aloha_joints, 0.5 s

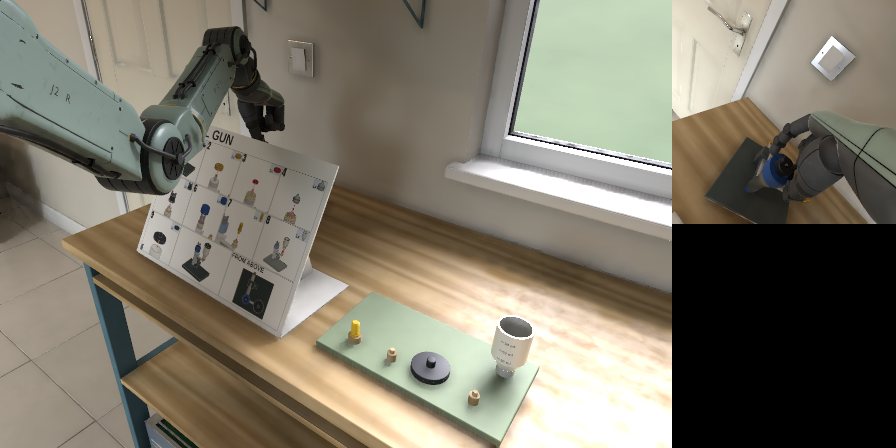R joints -35 44 67 -8 -74 12, 718 430 180, 1 0 -100, 93 38 1, 15, tips -5 32 148, 43 79 149, 8 54 83, -13 51 74. Torso joints 692. Camera 85 -442 565, 62 61 -49, 71 -71 2
[-0.603, 0.770, 1.168, -0.137, -1.296, 0.212, 0.13, -0.005, 0.032, 0.148, 0.043, 0.079, 0.149, 0.008, 0.054, 0.083, -0.013, 0.051, 0.074, 0.692]

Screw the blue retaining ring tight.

[-0.603, 0.769, 1.170, -0.137, -1.296, 0.212, 0.06, 0.007, 0.037, 0.148, 0.034, 0.074, 0.148, 0.008, 0.054, 0.083, -0.013, 0.051, 0.074, 0.692]
